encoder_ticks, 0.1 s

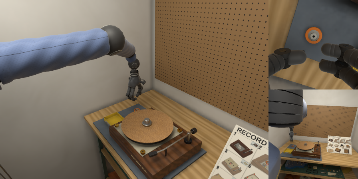R joints 91 11 -122 52 -65 20 -47, 993 -119 125, 0 0 -100, -100 -5 0, 22, tips 0 -23 159, 15 22 160, -15 21 160. Torso joints 895. Base. Camera 121 -862 796, 67 58 -47, 63 -77 -5
3089,2168,663,2642,1312,2273,1512,22,0,-23,159,15,22,160,-15,21,160,895,0,0,2048

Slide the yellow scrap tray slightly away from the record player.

3088,2167,663,2641,1311,2274,1512,25,0,-26,162,15,24,163,-15,24,163,895,0,0,2048
